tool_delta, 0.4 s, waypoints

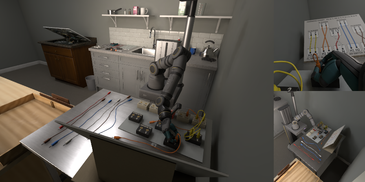R 185 489 417, 54 54 -65, -66 -20 -72, 1, tips 20 30 89, 15 48 91, 5 38 52. Base. Camera 621, 1 49 87, 100 -1 0

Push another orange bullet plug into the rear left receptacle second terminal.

R500500500500499501502t500498500i500501500m500499500
